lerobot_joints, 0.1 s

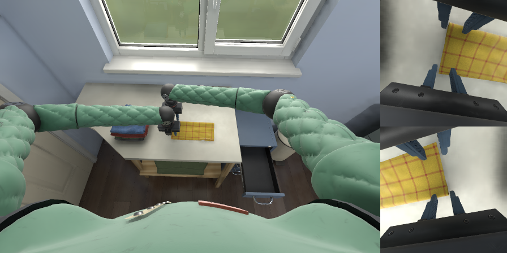R joints 58 14 -91 81 65 -82 -106, 701 97 819, -12 -5 -99, 7 100 -5, 31. L joints 56 40 -97 109 48 -69 75, 604 105 818, 11 -5 -99, -7 -100 4, 31. Torso joints 894. Base. Head 0 57. Camera 135 3 1639, 53 0 -85, 0 -100 0
{"right_j1.pos": 58.2, "right_j2.pos": 14.1, "right_j3.pos": -90.9, "right_j4.pos": 80.8, "right_j5.pos": 65.3, "right_j6.pos": -81.6, "right_j7.pos": -106.5, "right_grip.pos": 28, "left_j1.pos": 56.3, "left_j2.pos": 40.3, "left_j3.pos": -97.3, "left_j4.pos": 109.4, "left_j5.pos": 48.3, "left_j6.pos": -68.7, "left_j7.pos": 74.6, "left_grip.pos": 28, "t1.pos": 894.0, "forward.pos": 0.0, "left.pos": 0.0, "turn_left.pos": 0.0, "pan.pos": -0.1, "tilt.pos": 57.3}

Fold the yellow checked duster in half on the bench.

{"right_j1.pos": 57.4, "right_j2.pos": 13.7, "right_j3.pos": -91.2, "right_j4.pos": 79.6, "right_j5.pos": 64.7, "right_j6.pos": -80.7, "right_j7.pos": -107.0, "right_grip.pos": 28, "left_j1.pos": 55.3, "left_j2.pos": 39.7, "left_j3.pos": -97.4, "left_j4.pos": 108.0, "left_j5.pos": 47.4, "left_j6.pos": -67.8, "left_j7.pos": 74.3, "left_grip.pos": 28, "t1.pos": 894.2, "forward.pos": 0.0, "left.pos": -0.1, "turn_left.pos": 0.0, "pan.pos": 0.0, "tilt.pos": 57.3}
